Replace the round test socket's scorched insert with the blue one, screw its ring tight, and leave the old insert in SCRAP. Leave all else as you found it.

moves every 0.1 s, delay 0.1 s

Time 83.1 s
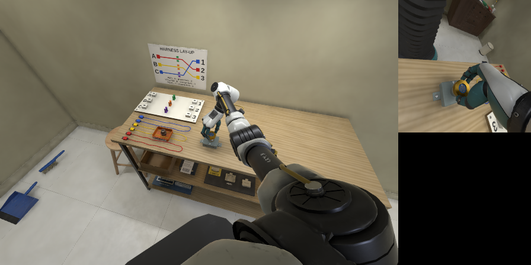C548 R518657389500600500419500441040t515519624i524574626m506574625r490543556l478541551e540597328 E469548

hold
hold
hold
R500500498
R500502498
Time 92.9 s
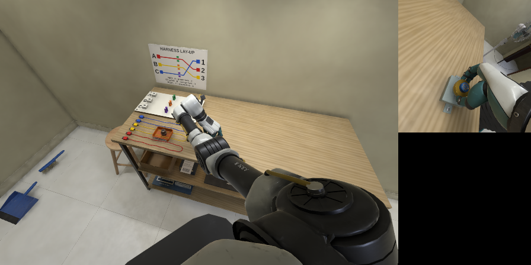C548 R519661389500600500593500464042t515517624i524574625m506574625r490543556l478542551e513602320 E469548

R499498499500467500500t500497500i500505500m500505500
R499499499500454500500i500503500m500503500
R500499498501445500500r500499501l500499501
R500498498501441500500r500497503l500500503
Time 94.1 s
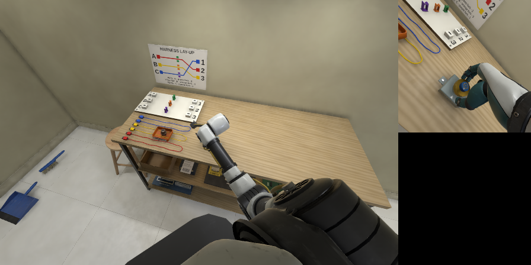C548 R519661389501600500492500600051t515514624i524579625m506580625r490540564l478539559e549627292 E469548

R499498499500446501500r500500502
R499498500500448501500
R500498500499448501500
R500498500499448501500
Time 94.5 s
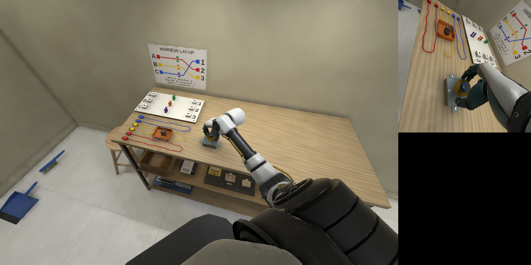C548 R518661389502600501426501567051t515514624i524579625m506580625r490540566l479539560e564619299 E469548

R499497500499449501500
R499497500499450501500
R499497500499451501500
R499497499499453500500t500505500i500495500m500495500
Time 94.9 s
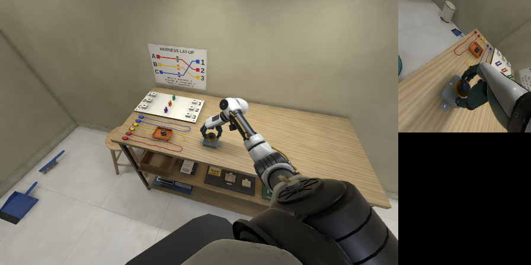C548 R518661389501600501400501502051t515514624i524579625m506580625r490540566l479539560e558611313 E469548

R499497499499459500500
R499497498499466500500t500505500i500495500m500495500
R500497497499479500500t500504500i499501500m501500500
R500498497500493499500t500506499i499497500m500497499
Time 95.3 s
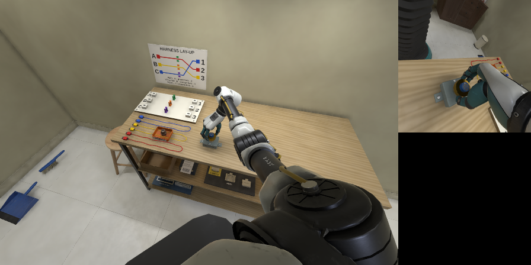C548 R518661389500600500415500448044t515518625i524576625m506576625r490540566l479539560e541599327 E469548

R501498497500511499500t501518496i499491498m500492497r500500497l500500498
R500498497500525500500t502529492i499485497m500485496
R500498497500537500500t503530491i498484497m500485496r500500497l500500497
R500497498500543500500t504531491i498484497m500483496r500500497
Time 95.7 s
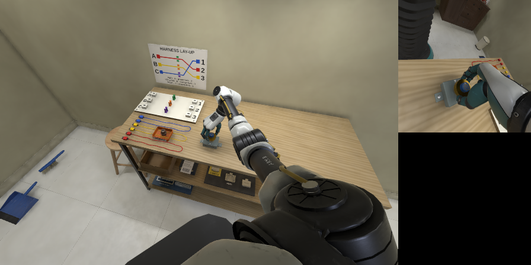C548 R519661389501600500411501455041t514520624i524575625m506575625r490540564l479540558e544602325 E469548

R499497498500547501500t505530491m499483495r500500497l501501498
R499497498500550501500t505529492m499484495r500500497l501501498
R499498498500552501500t505526493i498486497m499486496r500500497l501501498
R499498498501553501500t504524494i498487497m500487496l500500498
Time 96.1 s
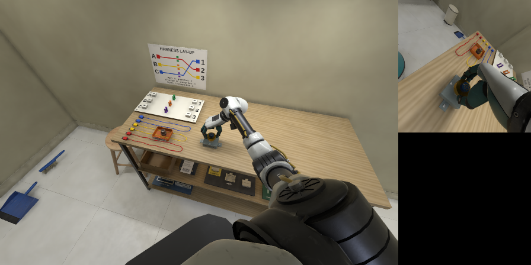C548 R518661389501600500401501515040t514520624i524575625m506575625r490540561l479540555e561612311 E469548

R499498498501553500500t504522495i498488498m500488497r500501497l500500498
R499498498501553500500t503521495i499489498m500489497l500500498
R499498498500554500500t503520496l500501498
R499498498501555500500t503519496r499501499
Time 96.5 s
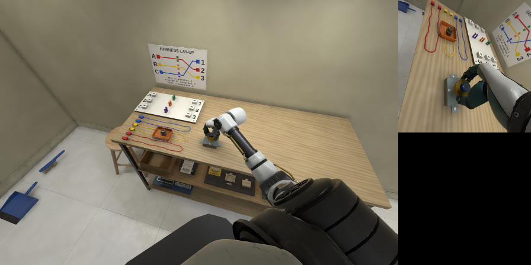C548 R518661389501600500436501577040t515520624i524575625m505575625r490541557l479541553e563620297 E469548

R499498499500556500500t503520496l500501499
R499498499500557500500
R500498499500559500500r500502499
R500498499501561499500
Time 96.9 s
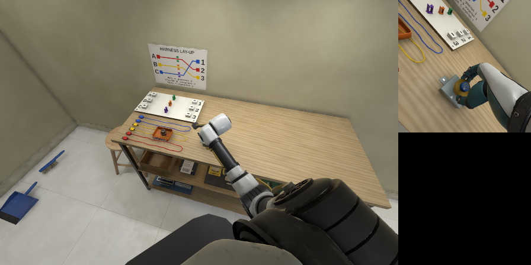C548 R519661389499600499506501600040t516520625i525575625m506575625r490542556l478542551e546627291 E469548

R499498499500560499500
R499498499500560499500
R500498499500559499500t500521495
R500498499500559499500
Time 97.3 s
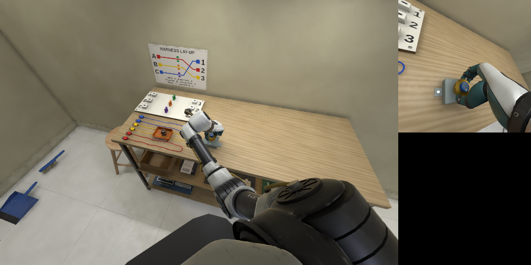C548 R519661389499600500578501563040t516519625i525575625m505574625r490543556l478542551e527624298 E469548

R500498499499559500500
R501498499500553500500
R501498498500543500500
R501498498500528500500
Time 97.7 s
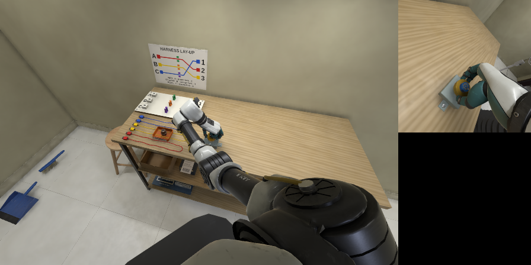C548 R519661389500600500599500489040t515519625i525574625m505574625r490543556l478542551e515609314 E469548

R501498498500513500500
hold
R501498498500500500500
hold
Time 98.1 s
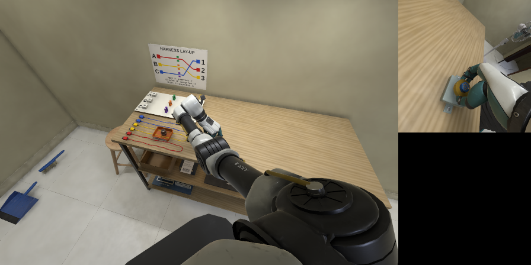C548 R519661389500600500593500464040t514518625i524574625m505574625r490543556l478542551e513602320 E469548

hold
R500497498t502516497i499493499m501494498
R500497498500498500500t501505500i500498500m500498500
R500497498500487500500t500499500i500501500m500501500
R500497499500474500500t500497500i500503500m499503500
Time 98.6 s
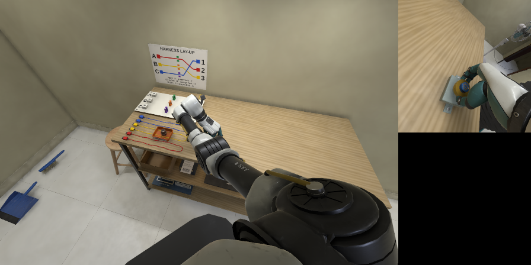C548 R519661389500600500593500464041t515518625i525574625m506574625r490543556l478542551e513602320 E469548

R500498499501458500500t499496500i500505500m500505500
R500498499501447500500
R500499497500441499500m500502500r500499501l500500501
R499498498501441499500t500500499i499501500m500501500r500498504l501498503
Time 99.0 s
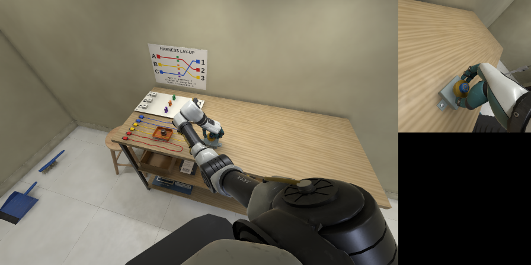C548 R519661389499600500599501515050t514513625i525578626m505578625r490543556l478542551e518615308 E469548

R499498499501441500500m501500500r500499503l500499503
R499498499501440500500t501501500r500499506l501498505
R500498499501440500500l500499503
R500499499500440500500r500500502l500500503
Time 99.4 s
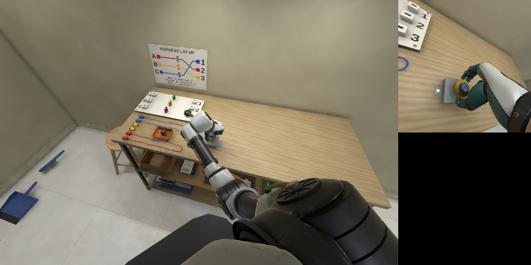C548 R519661389500600500557500582051t514514624i524579625m506579625r490541560l478540555e532626294 E469548

R499498499500442500500r500500502l500500502
R499498499500443501500r500500502
R499498499500445501500
R499498499500445501500r500500502l500500501
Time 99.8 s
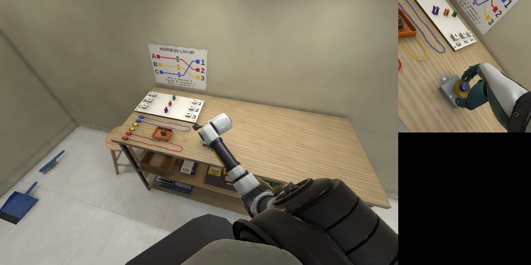C548 R519661389501600500480501598050t515514625i524579625m506579625r490541564l478540558e552626292 E469548

R499498499500446501500
R499497500499447502500r500499501l501500501
R499497500499449501500
R499497500499449501500
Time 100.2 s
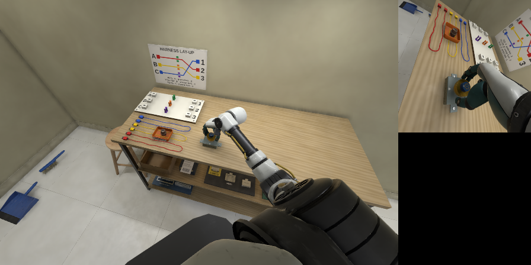C548 R518661389502600500419501558050t515514625i524579625m506579625r490541566l478539559e564617301 E469548

R500498500499449501500
R500498500499451501500
R499498499499452500500t500501500i500499500m500499500
R499497498499456500500t500505500i500495500m500495500
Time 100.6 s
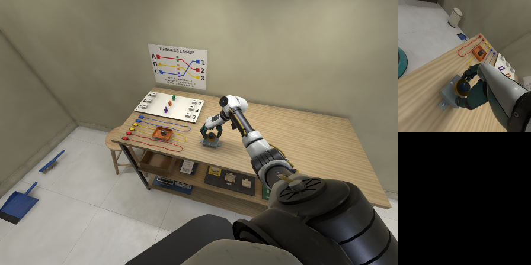C548 R519661389501600501400501492050t515514625i524579625m506579625r490540566l479539559e556609316 E469548

R498497498499462500500
R499497497500473500500t500505500i500495500m500498500
Rt500501500i500501500m500501500
R501498497500504500500t500512498i499494499m500494498r500500499l500500499
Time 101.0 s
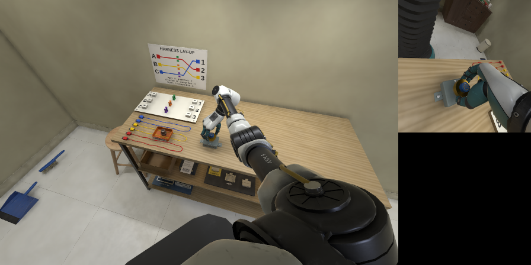C548 R518661389500600500417500444044t515517625i524576626m506576626r490540566l479539559e540597328 E469548

R501498498500519500500t502524494i499489498m500488496r500500497l500500497
R500498498500531499500t503532491i498484497m499484495
R500498498500540500500i498484496m499484495r500500497
R499498498500546500500t504530491i498483496m500483495r500500497l501500498
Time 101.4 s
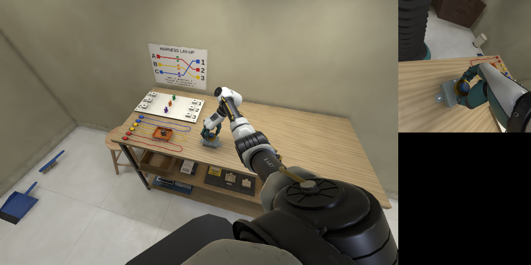C548 R519661389501600500408501461040t514520624i524575625m506576625r490540563l479539557e546603323 E469548

R499497498500549501500t504529491l501501498
R499497498500551501500t504527493i499485497m500485496r500500497l501501498
R499498498501552501500t504525493i498486497m499486496r500500497l500500498
R499498498501552500500t504524494i498487498l500500498
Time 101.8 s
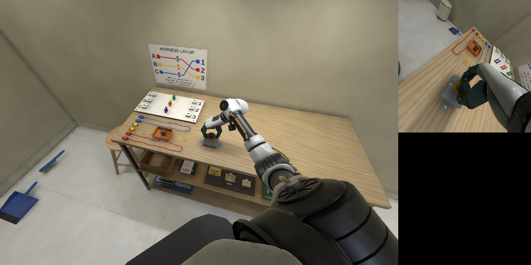C548 R518661389501600499403501524040t514520624i524574625m506575625r490540560l479540555e562613309 E469548

R499498498501552500500t503522495i498488498m500487497r500501498l500500498
R499498498500554501500t503521495m500488497l500501498
R499498498501555501500t503519495r499501499
R499498499501556500500t503519496i499488498m500488497r499501499
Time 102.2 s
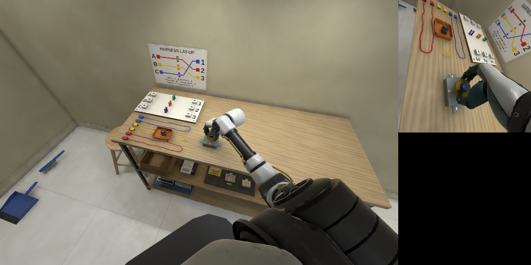C548 R518661389500600499443501582040t515520624i524575626m506575625r491541558l479540552e562621296 E469548

R499498499500557499500l500501499
R499498499500558499500t502521495i498487497r500501499
R499498499500560499500r500501499
R500498499500560499500
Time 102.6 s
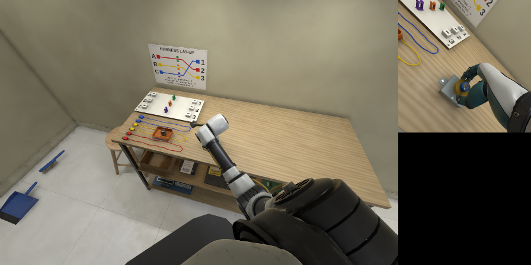C548 R519661389499600499517501599040t516520624i524575626m506575625r490541557l478542551e543627291 E469548

R500498499500560499500t501523495m500488497r500501499
R500498499500560499500t501523494
R500498499500560499500t501524494
R500498499500558500500
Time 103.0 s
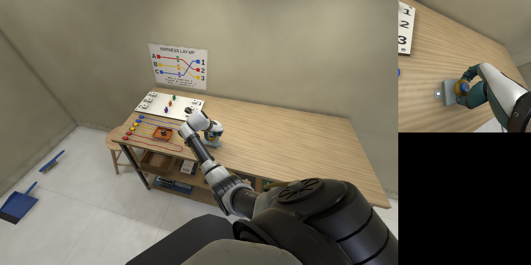C548 R519661389500600500584501555040t516519624i524574625m506574625r490542556l478542551e525622300 E469548

R500498498500555500500
R501498498500547500500
R501498498500537500500
R501498498500521500500
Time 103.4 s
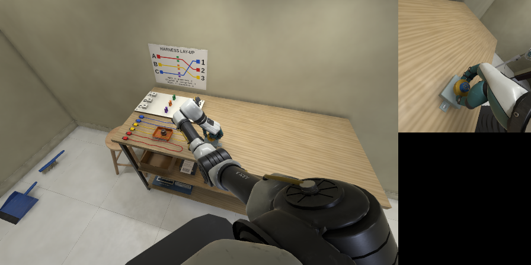C548 R519661389500600500598500483040t515519624i524574625m506574625r490543556l478542551e515607315 E469548

R501498498500509500500
hold
hold
Rt501518497i499492499m500492498
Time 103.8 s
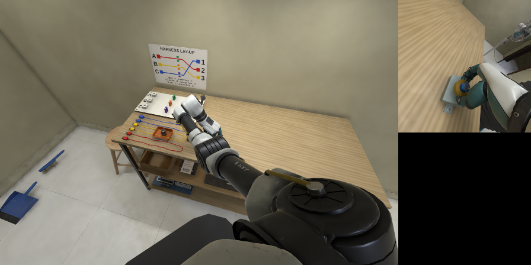C548 R519661389500600500593500464040t515519624i524574625m506574625r490543556l478542551e513601320 E469548

R500497498500497500500t500506499i500497499m500497499
R500497498500488500500t500499500i500501500m500501500
R500497498500476500500t500497500i500503500m500503500
R500498499501462500500t500496500i500505500m500505500
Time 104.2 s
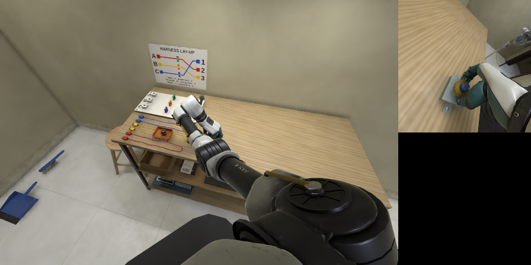C548 R519661389500600500596500473044t515516625i524575625m506575625r490543556l478542551e513603319 E469548

R500498498501451500500
R499499498501447499500i500502500r500500501
R499498498501446499500r500497503l500499501
R499498499500446499500t500501500r500498506l501498505
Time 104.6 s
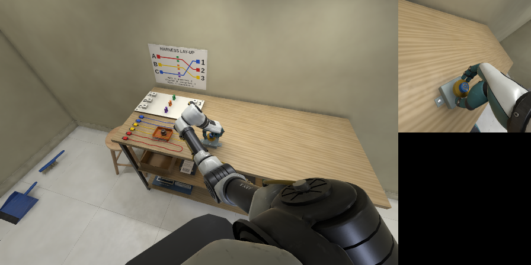C548 R519661389500600500593500538051t515513625i524579625m506579625r490542556l478542551e520618305 E469548

R500498499500445500500r500499504l500498504
R500498499501446500500r500500506l501499506
R500499499501446500500i500501500r500501504l500499504
R499498499500446500500l500499504
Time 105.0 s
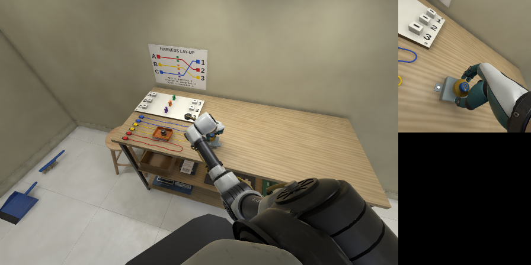C548 R519661389501600500542500591050t515514625i524579625m506579625r490540563l479539557e534627293 E469548

R499498499500445501500r500500502l500500502
R499498499500446501500
R499499499500446501500
R499498499499447501500
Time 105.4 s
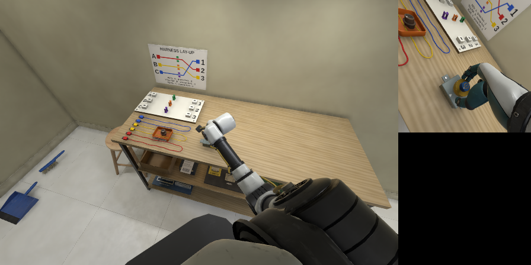C548 R518661389501600500469500595051t515514625i524579625m506579625r490541566l478539559e553626292 E469548

R499498500499448501500
R500498500499448501500
R500498500499448501500
R500497500499448501500
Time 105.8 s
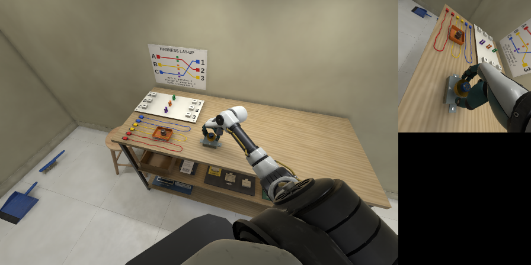C548 R518661389502600500414501550051t515514625i524579625m506579625r490540566l479539560e564617301 E469548

R499497500499448501500
R499497500499451501500
R499497499499454501500
R499497499499457500500t500505500i500495500m500495500
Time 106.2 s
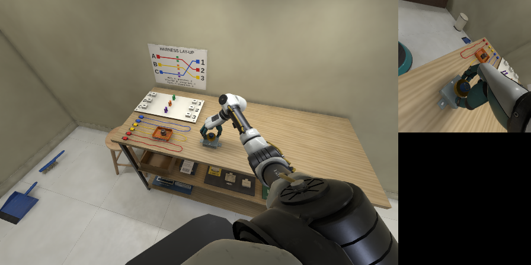C548 R519661389501600501401501484051t515514625i524580625m506579625r490540566l479539560e555609316 E469548

R499497498500462500500
R499497497500470500500t500505500i500495500m500495500
R500498497499483499500t500501500i500501500m500499500
R500498497499497499500t500509499i499496500m500495499
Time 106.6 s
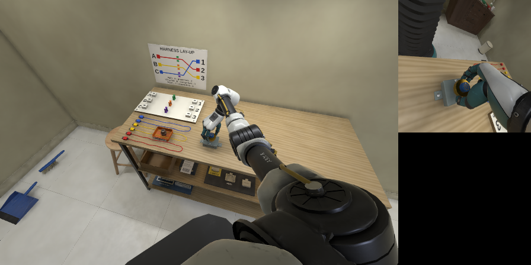C548 R518661389500600501420500440044t515517625i524576625m506576626r490540566l479539560e539597328 E469548

R501498497500513499500t501521495i499491498m500490497r500500497l500500497
R501498497500524500500t502532491i498485497m500485495l501500497
R501498497500534500500i498485497m500485495r500500497
R500498498500540500500t504531491i498484497m500483495r500500497l501501498
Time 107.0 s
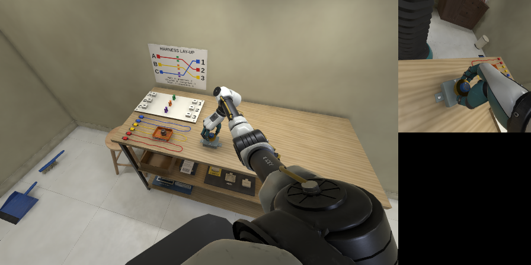C548 R519661389501600500410500457040t514520624i524575625m506575625r490540563l479539557e543600326 E469548

R499497497500545500500t505530491l501501498
R499498498500549501500t505528492i498485497m500484495r500500497l500500498
R499498498501551501500t505526493i498487497m500485495r500500497l500500498
R499498498501552501500t505524494i499488498m500486496l500500498
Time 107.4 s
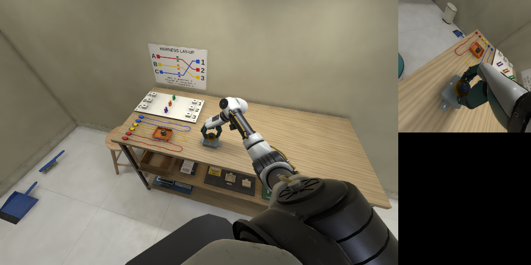C548 R518662389501600499402501517040t514520624i524575625m506575625r490540560l479540555e559611312 E469548

R499498498501552501500t504522495i499489498m500488497r500501497l500501498
R499498498500552501500t503521495l500501498
R499498498500553500500t503520495i498489498
R499498498500554500500r499501499l500501499
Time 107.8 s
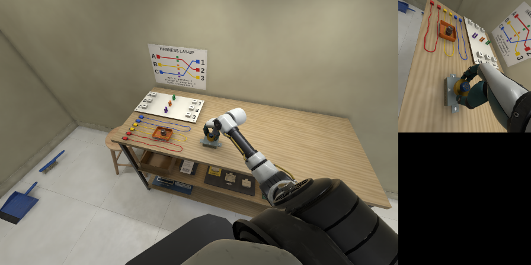C548 R518662389500600499437501577040t515520624i525575625m506575626r490541557l479541552e564619299 E469548

R499498498501554500500
R499498499501555500500t503521495r499502499
R499498499500555499500t503522495i498488498m500487496
R499498499500555499500
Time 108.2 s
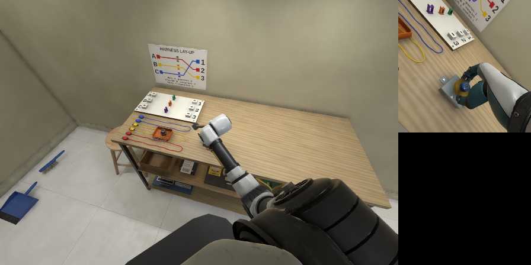C548 R519662389499600500505500600040t516520624i524575625m506575626r490543556l478542551e549627291 E469548

R499498499500555499500
R499498499500554499500
R500498499500551500500
R500498499500543499500
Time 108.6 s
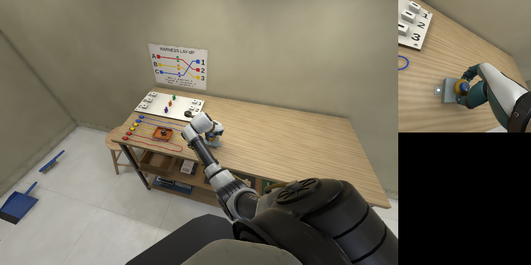C548 R519662389500600500571500570040t517519624i524575625m506574625r490543556l478542551e530626295 E469548

R500498499500535499500t501524494
R500498499500532500500
R500498499500532500500
R501498499500531500500
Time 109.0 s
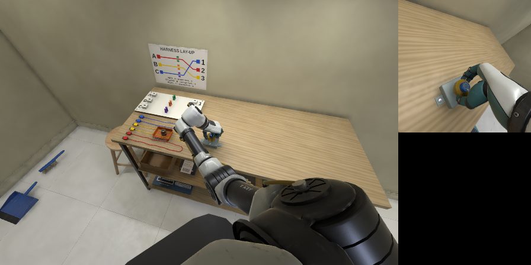C548 R519662389500600500596500527040t515519624i524574625m506574625r490543556l478542551e521619304 E469548

R501498498500527500500
R501498498500523500500t506523495m499489497
R500498497499518500500
R500498497499510500500t509522495i498491498
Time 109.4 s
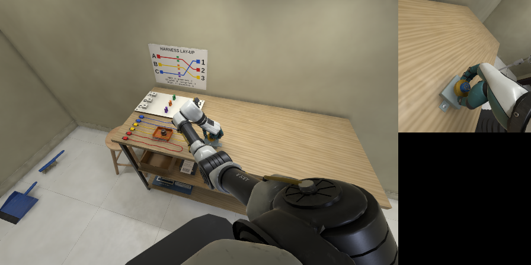C548 R519662389500600500600500492040t511519624i524573625m506574625r490543556l478542551e516611312 E469548

hold
Rt510521496i498492498m500490497
hold
R501498498500501500500t511521495
R501498498500507500500
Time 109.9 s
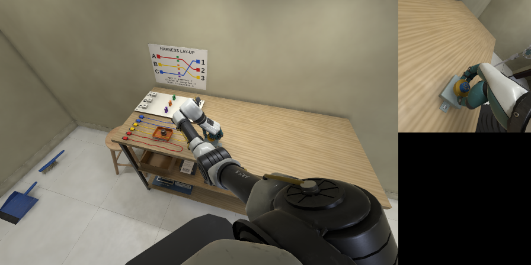C548 R519662389500600500599500487040t512519624i525574625m507574625r490543556l478542551e515609314 E469548

R501498499500514500500
R501498500501513500500t510525494i498489498m499490497
R501498501501507500500
Rt511525494
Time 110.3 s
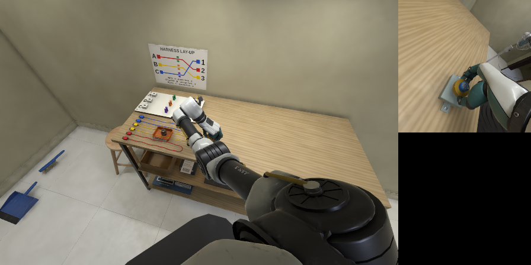C548 R519662389501600500597499474040t512519624i525574625m506573625r490543556l478542551e514605318 E469548

Rt512524494
hold
Rt508515498i498493499m500495499
Rt501502500i500499500m500499500
R501497501t500498500i500502500m500502500
Rt501497500i500504500m500504500
Rt502493500i500508500m500508500r500499501l500499501
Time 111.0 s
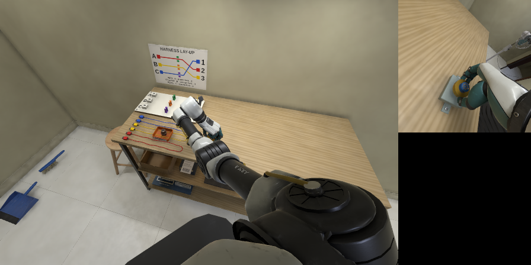C548 R519662389501600500596499473044t511516624i525575625m506574625r490543556l478542551e513604318 E469548

Rt503492500i500507500m500509500r500499502l500500503
Rt503494500i499505500r500498506l500499504
Rt502499500r500499504l501497504
Rr500499507l501498505
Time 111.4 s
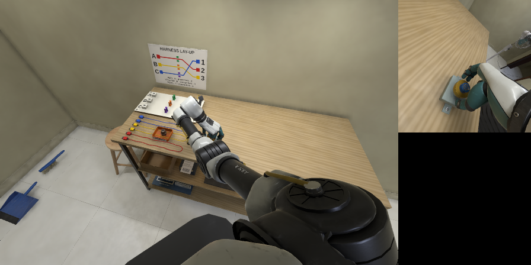C548 R519661389501600500596499473060t514509624i524583625m506583625r490541560l478541554e513604318 E469548

hold
Rt501500500i500501500m500501500
Rl501500501
R500496498500499500500t500497500i500503500m500503500
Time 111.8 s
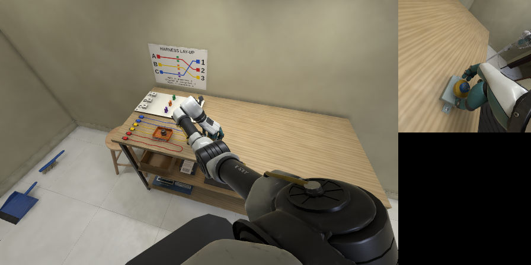C548 R519661389501600500596499473059t515510624i524584625m506584625r490541565l478539559e513604318 E469548

R500493498500496500500
R500489499500492500500t500498500
R500484499500487500500
R500480498501483500500t500491500i500509500m500509500
